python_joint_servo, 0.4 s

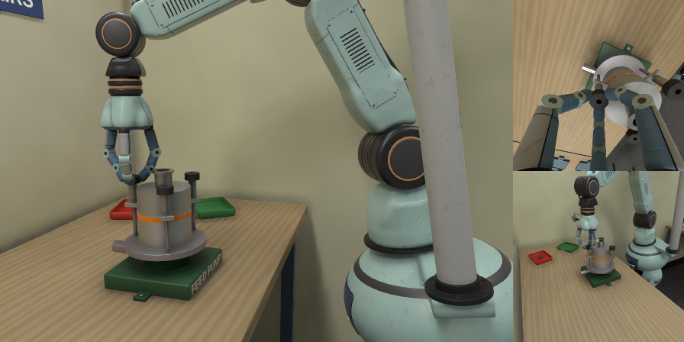R joints -19 12 93 -4 65 -151, 445 151 194, -1 0 -100, -99 14 1, 22, tips 0 -19 146, 18 8 146, -15 10 146. Torso joints 165. Base. Camera 26 799 356, 25 -95 -20, -97 -26 0
arm.servo_j([-0.336, 0.212, 1.625, -0.071, 1.129, -2.635])
arm.gripper.move(0.022)
arm.move_thumb(0.000, -0.019, 0.146)
arm.move_index(0.018, 0.008, 0.146)
arm.move_middle(-0.015, 0.010, 0.146)
torso.move(0.165)
base.move(0.000, 0.000, 0.000)

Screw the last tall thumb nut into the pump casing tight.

arm.servo_j([-0.335, 0.209, 1.626, -0.071, 1.129, -1.765])
arm.gripper.move(0.007)
arm.move_thumb(0.000, 0.001, 0.135)
arm.move_index(-0.009, -0.003, 0.130)
arm.move_middle(0.007, -0.006, 0.130)
